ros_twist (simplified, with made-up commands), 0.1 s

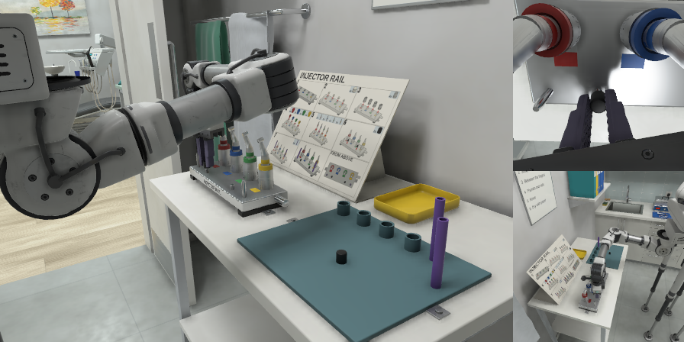R 664 352 59, 0 0 -100, 12 -99 0, 17. Base. Camera 155 -544 370, 57 76 -32, 79 -61 -5

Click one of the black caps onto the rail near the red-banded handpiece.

twist: {linear: {x: 0.002, y: -0.002, z: -0.023}, angular: {x: 0.00, y: 0.00, z: 0.00}}
gripper: {position: 0.010}
cmd_vel: {linear: {x: 0.000, y: 0.000}, angular: {z: 0.00}}
